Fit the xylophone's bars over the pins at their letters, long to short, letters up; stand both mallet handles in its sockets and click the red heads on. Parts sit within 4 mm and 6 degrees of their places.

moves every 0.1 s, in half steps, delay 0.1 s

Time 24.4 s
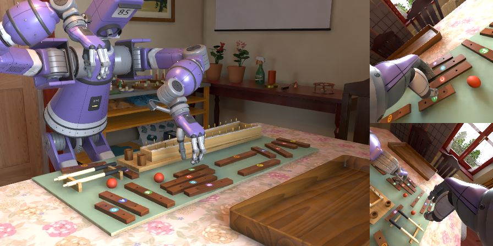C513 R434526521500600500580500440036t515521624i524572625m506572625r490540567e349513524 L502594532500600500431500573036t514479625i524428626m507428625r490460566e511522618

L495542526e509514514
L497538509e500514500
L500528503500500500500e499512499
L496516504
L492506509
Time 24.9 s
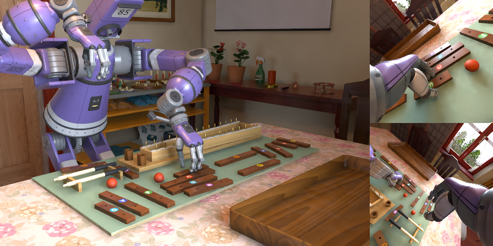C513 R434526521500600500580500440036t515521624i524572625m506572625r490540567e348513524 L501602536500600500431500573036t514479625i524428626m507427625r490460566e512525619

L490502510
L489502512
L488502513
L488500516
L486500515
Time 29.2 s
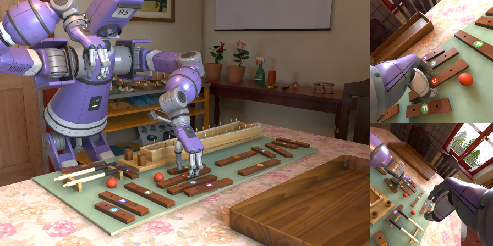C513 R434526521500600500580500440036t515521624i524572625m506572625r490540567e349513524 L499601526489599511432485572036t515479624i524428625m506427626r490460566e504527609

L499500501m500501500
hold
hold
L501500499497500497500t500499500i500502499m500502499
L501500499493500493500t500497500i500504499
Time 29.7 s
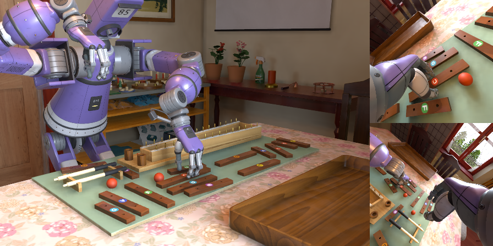C513 R434526521500600500580500440036t515521624i524572625m506572625r490540567e349513524 L499602526490599511432486572035t515479624i523428626m506428625r490460566e504527609

L501500499488500489500t501493499i500505499m500504499r500500498
L501500499485500486500t500499500i501500500m501500500r500499500
L501502499488500489500r500500501
L501506499493500493500m500499501r500500501
hold
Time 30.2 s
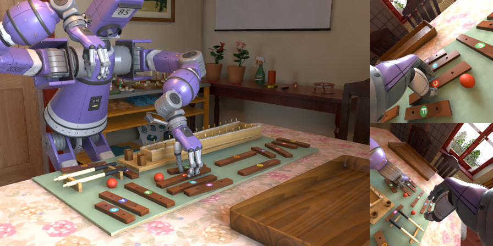C513 R434526521500600500580500440036t515521624i524572625m506572625r490540567e349513524 L500602525500600500431499573031t515476624i524430625m507430625r490460566e505527611

hold
hold
L500502500
L500504500
L500506500
L500506500
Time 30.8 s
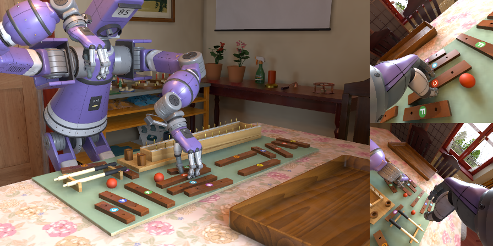C513 R434526521500600500580500440036t515521624i524572625m506572625r490540567e349513524 L500603525500600500431500573031t515476624i524430625m506430626r490460566e505528611

L500506500
L500508500
L500510500
L500510500
L500500500m500499500
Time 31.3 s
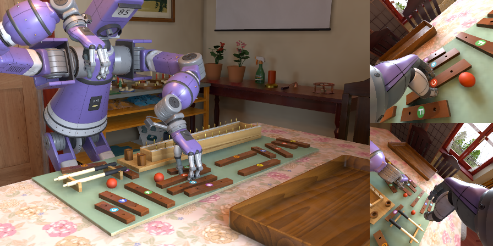C513 R434526522500600500580500440036t515521624i524572625m506572625r490540567e349513524 L500604525500600500431500573031t515477624i524430625m506430625r490460566e505529610

hold
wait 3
L500500500
Lt500498500i500502500m500502500
Lt500496500i500504500m500505500
L499498501t500496500i500505500
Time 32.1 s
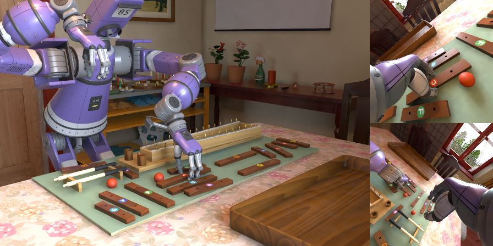C513 R434526521500600500580500440036t515521624i524572625m506572625r490540567e349513524 L500604525500600500431500573029t515475624i524431625m506432625r490460566e505529610

Lt500496500i500505500m500505500
Lt500501500i500502500m501500500
Lt500496499m500501499
Lt501491498i499503499m500503498r500500497
Lt501487497i499504498m499505498
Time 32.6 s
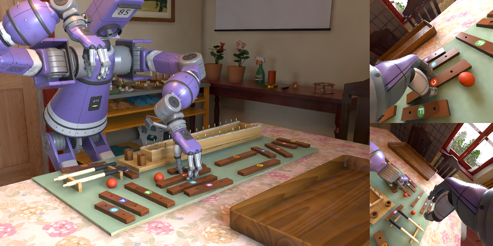C513 R434526521500600500580500440036t515521624i524572625m506572625r490540567e349513524 L500604525500600500431500573025t515474624i524434626m506434625r490460565e505529611

Lt501489497r500500497
Li499506499m500506499r500500497
Lt501490498
Lm500506498r500500497
Lr500499497
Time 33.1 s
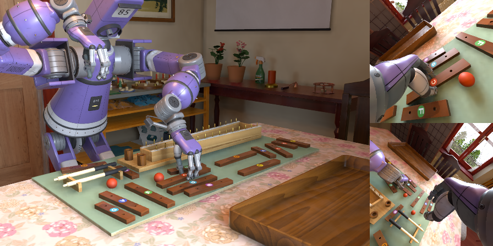C513 R434526521500600500580500440036t515521624i524572625m506572625r490540567e349513524 L500604525500600500431500573023t515473624i524434626m506435625r490460561e505529611

L500498500
L500480500500502500500r500499497
L503458503500506500500
L509436517500514500500
L518426533500524500500t500489497r500499499e539448552
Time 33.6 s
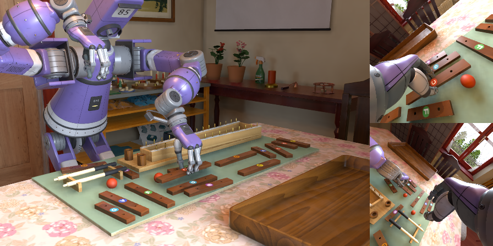C513 R434526521500600500580500440036t515521624i524572625m506572625r490540567e348513524 L501596526500600500435500576023t515473624i524435626m506435625r490458557e508524614

L532440560500530500500e551452580
L545462583501532501500e556466601
L550480593501532501500e550480610
L551486597501532501500e542486616
L553488599501532501500e534490619
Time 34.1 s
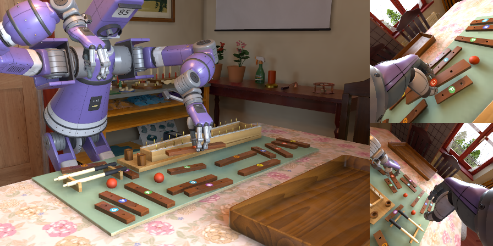C513 R434526521500600500580500440036t515521624i524572625m506572625r490540567e348513524 L512586548500600500460500592023t515473624i524435626m506435625r490457556e521516640

L553490599501532501500e524496615
Re500500500 L551492597500532500500e512498613
L551488597500532500500e502500609
L553490599501532501500e495506605
L553490596501532501500
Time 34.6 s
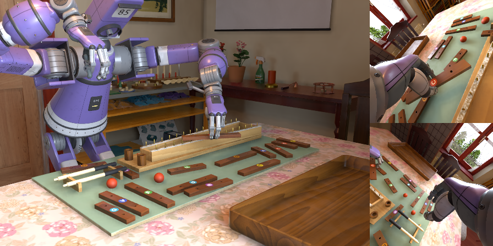C513 R434526521500600500580500440036t515521624i524572625m506572625r490540567e348513524 L526583574500600500489500599023t515473624i524435626m506435625r490457556e524516671

L553490596501532501500
L551490597501532501500
L551490597500532500500
L553490599501532499500
L551490597503532500500
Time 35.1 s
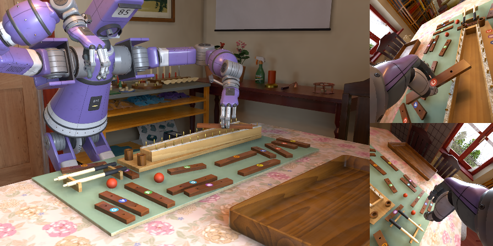C513 R434526521500600500580500440036t515521624i524572625m506572625r490540567e348513524 L540580601500600500518500598023t515473624i524435626m506435625r490457556e519521691

L551490597503534500500e488502533
L554490597503534500500e491498522
L554488597501532501500e493498513
L551490597501532501500
L553490599501534499500
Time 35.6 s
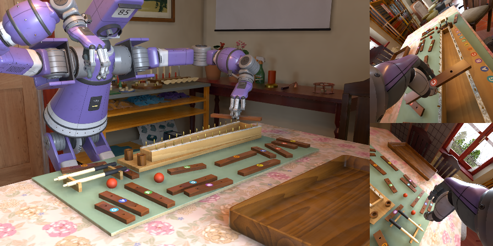C513 R434526521500600500580500440036t515521624i524572625m506572625r490540567e348513524 L554577627500600499547501588023t515473624i524435626m506435625r490457556e516522697

L553492596503532500500
L551494592503530500500
L542512578504528498500
L530532558504526498500
L517544535504520501500
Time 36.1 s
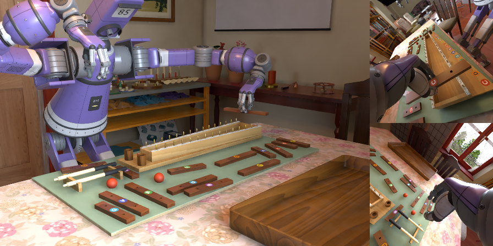C513 R434526521500600500580500440036t515521624i524572625m506572625r490540567e348513524 L566579650501600499569500572023t515473624i524435626m506435625r490457556e519523692

L507540512503512500500
L503526503
hold
hold
hold
hold
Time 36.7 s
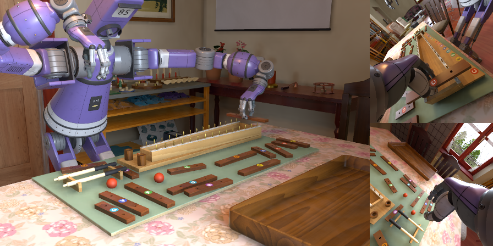C513 R434526521500600500580500440036t515521624i524572625m506572625r490540567e348513524 L567584651501600500573499569023t515473624i524435626m506435625r490457556e520525689

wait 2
L501502499m500504499
L500504497
L500506497
L500508500
L500510500
